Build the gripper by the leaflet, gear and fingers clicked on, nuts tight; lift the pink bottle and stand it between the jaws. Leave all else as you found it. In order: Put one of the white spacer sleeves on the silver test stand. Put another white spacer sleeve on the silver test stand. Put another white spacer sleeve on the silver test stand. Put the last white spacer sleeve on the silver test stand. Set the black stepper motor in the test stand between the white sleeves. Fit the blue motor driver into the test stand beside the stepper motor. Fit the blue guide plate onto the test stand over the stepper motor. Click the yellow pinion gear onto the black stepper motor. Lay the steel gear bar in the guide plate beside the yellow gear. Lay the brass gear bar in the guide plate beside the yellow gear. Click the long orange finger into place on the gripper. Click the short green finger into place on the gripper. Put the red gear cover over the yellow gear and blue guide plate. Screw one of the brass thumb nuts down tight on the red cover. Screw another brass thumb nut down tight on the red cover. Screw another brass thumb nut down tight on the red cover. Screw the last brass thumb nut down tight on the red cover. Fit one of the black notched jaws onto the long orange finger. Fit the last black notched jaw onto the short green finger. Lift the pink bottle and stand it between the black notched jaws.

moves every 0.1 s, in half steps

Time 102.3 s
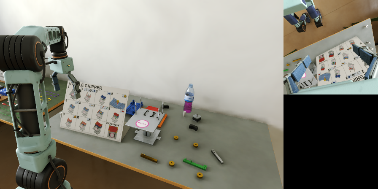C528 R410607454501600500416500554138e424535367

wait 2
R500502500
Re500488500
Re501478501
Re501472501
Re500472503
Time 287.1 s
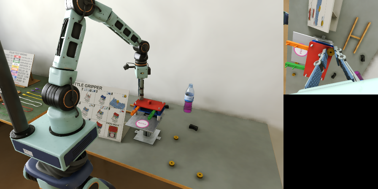C528 R499629494500600500485500599024e440510452

R503500500499616498500
R502500499499614498500
R503500498500612500500
R503500498498614501500
R503500498497614500500
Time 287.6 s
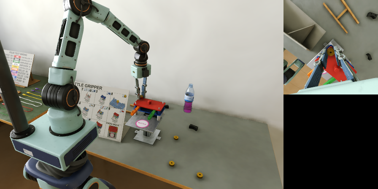C528 R499629494500600500586500552024e436511456

R502500499497614500500
R502500499499614498500
R502502499499612498500
R502502499500600500500
R502500499498582501500
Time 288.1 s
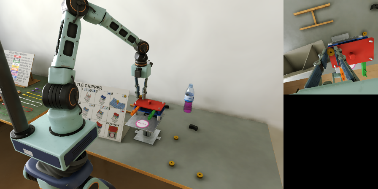C528 R499629494500600500592500461024e431513462

R502500499498548501500e487510519
hold
hold
hold
hold
R502500499499466498511
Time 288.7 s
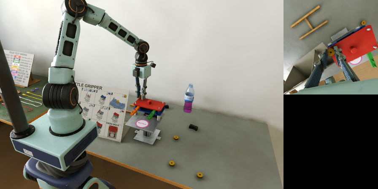C528 R499629494500600500576500435024e429514465

R502500499500430500500
R500502497500406500500
R500500500500394500500
R498500501500388500500
R498500501500386500500
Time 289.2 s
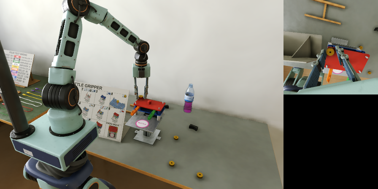C528 R499629494501600499599499515035e434512459

R500500500500386500500
R500498500501386502500
R500498500501386502500
R500500500500386500500
R500500500500386500500
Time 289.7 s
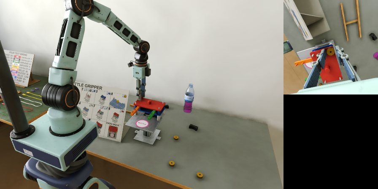C528 R499629494501600500534500594035e439510453

R500500500500388500500
R500500500500388500500
R500500500500386500500
R500500500501386502500
R500500500500386500500
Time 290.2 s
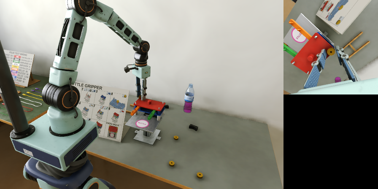C528 R499629494501600500442501581035e442509449

R500500500500388500500
R500500500500386500500
R500500500500386500500
R500500500500388500500
R500500500500386500500
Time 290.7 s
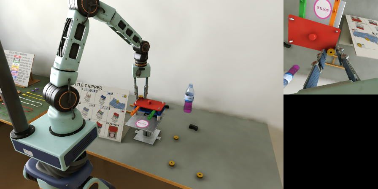C528 R499629494501600500402501479035e446509445

R500500500500386500500
R500500500500386500500
R500500500500386500500
R500500500500388500500
R500500500500388500500
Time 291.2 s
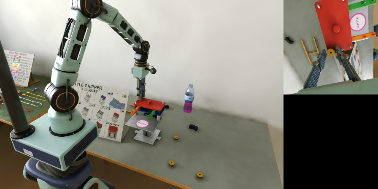C528 R499629494501600500461500408035e449509442

R500500500500400500500
R500500500500424500480
R500500500500486500500
R500500500500548500500
R500500497500588500500
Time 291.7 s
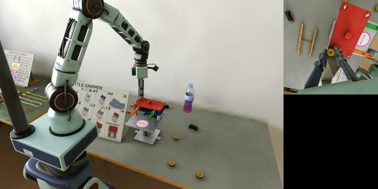C528 R499629494501600500507500400024e450509441

R500500500500608500500
R500500500500614500500
R500500500500614500500
R500500500500614500500
R500500500500614500500
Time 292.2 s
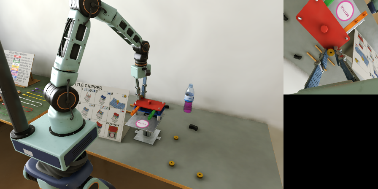C528 R499629494501600500417500444024e447509444

R500500500500614500500
R501500502500614500500
R501500502500614500500
R503500500500614500500
R503500500500614500500
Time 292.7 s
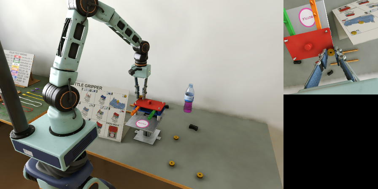C528 R499629494500600500407501536024e444509447

R503500500500612500500
R503500500500614500500
R503500500500614500500
R503500500500616500500e484504522
R504500499500614500500
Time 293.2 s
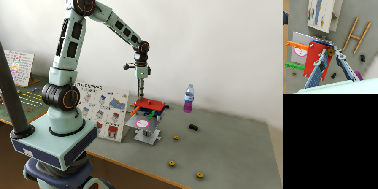C528 R499629494500600500496500600024e440510451

R504500499499614498500
R504500499499614498500
R504500499500616500500
R503500498500610500500
R503500498499586498500
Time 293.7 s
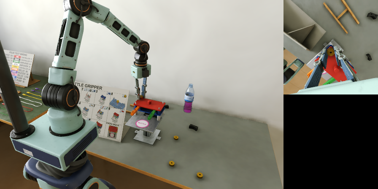C528 R499629494500600500584500554024e436511456

R500500500500478500500
hold
hold
hold
hold
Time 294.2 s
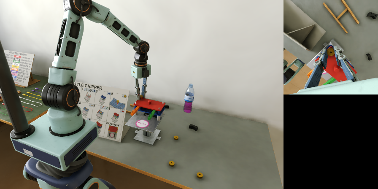C528 R499629494500600500579500561024e436511456

R500500500500526500500
R500500500500552500500
R500500500500562500500
R500500500498560501500
R500500500498550501500
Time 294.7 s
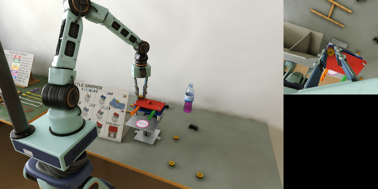C528 R499629494500600500598500521026e435511458

R500500500500540500500
R500500500500526500500
hold
hold
R500500500500500500511
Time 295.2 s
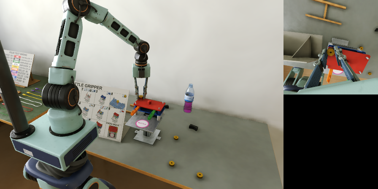C528 R499629494500600500600500506025e434512459

hold
hold
hold
hold
hold
R500480500500498500500
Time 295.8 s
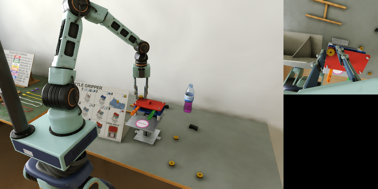C528 R499629494500600500600500506036e434512459

R501460494500496500500
R509446471500488500500
R519444444500476500509
R531460416500468500500
R538486399500464500500
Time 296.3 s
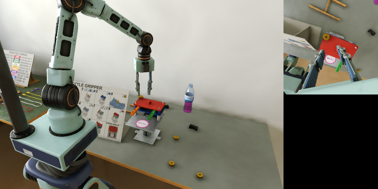C528 R503617483500600500598500522045e433507448

R541504389500460500500
R541514389500456500500
R543522392500452500500
R548526399500450500500
R553532400499448498500
